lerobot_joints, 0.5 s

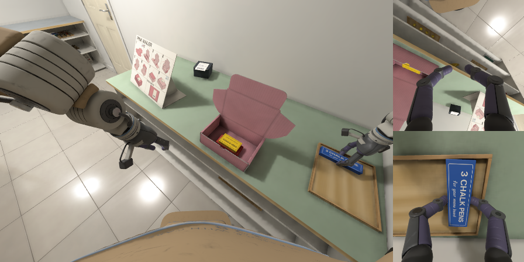R joints 103 69 -123 63 -70 13 127, 338 -622 22, 0 0 -100, 74 -67 0, 40, tips 0 -27 146, 0 29 146. L joints 117 24 -101 133 -68 -1 103, 337 118 152, 25 -19 -95, 14 98 -15, 24, tips 0 21 146, 0 -20 147. Torso joints 464. Base. Head -2 51. Camera 100 -5 527, 63 -2 -78, -3 -100 0
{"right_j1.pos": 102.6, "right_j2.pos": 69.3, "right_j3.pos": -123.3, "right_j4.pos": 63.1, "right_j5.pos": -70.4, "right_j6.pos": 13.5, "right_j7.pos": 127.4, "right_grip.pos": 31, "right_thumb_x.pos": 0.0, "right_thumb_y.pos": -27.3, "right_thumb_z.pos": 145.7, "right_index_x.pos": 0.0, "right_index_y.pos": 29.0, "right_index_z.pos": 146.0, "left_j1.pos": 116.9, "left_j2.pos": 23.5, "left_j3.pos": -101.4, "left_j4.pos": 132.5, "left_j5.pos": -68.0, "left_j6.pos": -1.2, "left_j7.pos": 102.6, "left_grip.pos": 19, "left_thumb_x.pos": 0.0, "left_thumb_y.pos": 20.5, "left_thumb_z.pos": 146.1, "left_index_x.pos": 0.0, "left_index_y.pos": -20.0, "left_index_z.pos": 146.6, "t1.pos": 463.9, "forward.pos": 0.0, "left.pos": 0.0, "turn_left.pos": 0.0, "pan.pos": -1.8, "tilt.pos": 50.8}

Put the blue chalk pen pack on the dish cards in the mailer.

{"right_j1.pos": 111.5, "right_j2.pos": 70.3, "right_j3.pos": -121.4, "right_j4.pos": 63.8, "right_j5.pos": -81.0, "right_j6.pos": 11.3, "right_j7.pos": 125.0, "right_grip.pos": 20, "right_thumb_x.pos": 0.0, "right_thumb_y.pos": -10.9, "right_thumb_z.pos": 140.9, "right_index_x.pos": 0.0, "right_index_y.pos": 5.0, "right_index_z.pos": 138.6, "left_j1.pos": 116.8, "left_j2.pos": 23.5, "left_j3.pos": -101.4, "left_j4.pos": 132.5, "left_j5.pos": -68.0, "left_j6.pos": -1.2, "left_j7.pos": 102.5, "left_grip.pos": 19, "left_thumb_x.pos": 0.0, "left_thumb_y.pos": 20.5, "left_thumb_z.pos": 146.1, "left_index_x.pos": 0.0, "left_index_y.pos": -19.6, "left_index_z.pos": 146.4, "t1.pos": 463.9, "forward.pos": 0.0, "left.pos": 0.0, "turn_left.pos": 0.0, "pan.pos": -1.8, "tilt.pos": 50.8}
